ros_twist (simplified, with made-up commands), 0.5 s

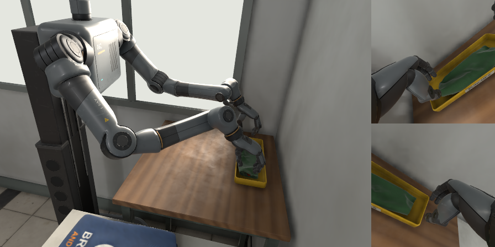R 676 -118 97, 6 3 -100, 98 -18 6, 37, tips 17 20 123, 26 73 125, 6 73 125, -15 74 121. L 706 141 96, 5 -4 -100, -98 20 -5, 36, tips 17 -20 123, 26 -73 125, 6 -73 125, -15 -73 121. Base. Camera 495 -880 651, -7 88 -47, 99 10 5

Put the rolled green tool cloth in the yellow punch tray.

right_twist: {linear: {x: -0.060, y: -0.163, z: -0.020}, angular: {x: -0.04, y: 0.10, z: 0.00}}
right_gripper: {position: 0.037}
right_thumb: {thumb_x: 0.000, thumb_y: 0.000, thumb_z: 0.000}
right_index: {index_x: 0.000, index_y: 0.000, index_z: 0.000}
right_middle: {middle_x: 0.000, middle_y: 0.000, middle_z: 0.000}
right_ring: {ring_x: 0.000, ring_y: 0.000, ring_z: 0.000}
left_twist: {linear: {x: 0.000, y: 0.000, z: 0.000}, angular: {x: 0.00, y: 0.00, z: 0.00}}
left_gripper: {position: 0.036}
left_thumb: {thumb_x: 0.000, thumb_y: 0.000, thumb_z: 0.000}
left_index: {index_x: 0.000, index_y: 0.000, index_z: 0.000}
left_middle: {middle_x: 0.000, middle_y: 0.000, middle_z: 0.000}
left_ring: {ring_x: 0.000, ring_y: 0.000, ring_z: 0.000}
cmd_vel: {linear: {x: 0.000, y: 0.000}, angular: {z: 0.000}}
